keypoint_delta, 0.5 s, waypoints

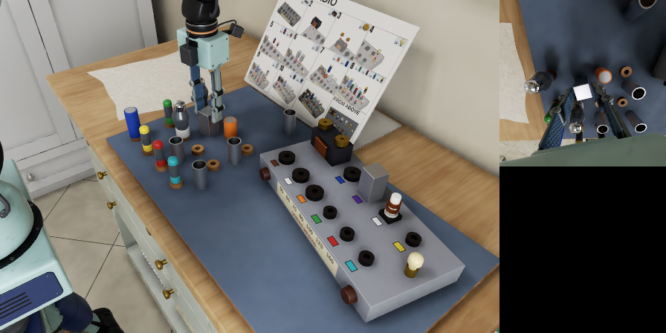R -97 514 792, -1 100 0, 75 0 -66, 43. Base. Camera 600, 0 66 75, 100 0 0

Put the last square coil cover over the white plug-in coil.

R500515500500499500500499500
